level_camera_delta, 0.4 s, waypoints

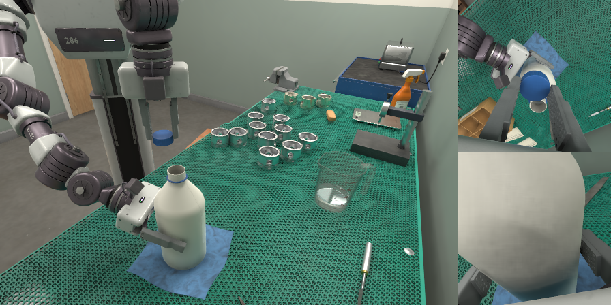R -75 437 379, 93 31 -18, -19 0 -98, 94. L -123 245 437, 0 100 1, 98 0 18, 38. Camera 1294, 2 54 84, 100 -3 0

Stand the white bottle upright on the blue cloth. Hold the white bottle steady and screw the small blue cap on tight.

R500501500500500500493 L535505444500450499463
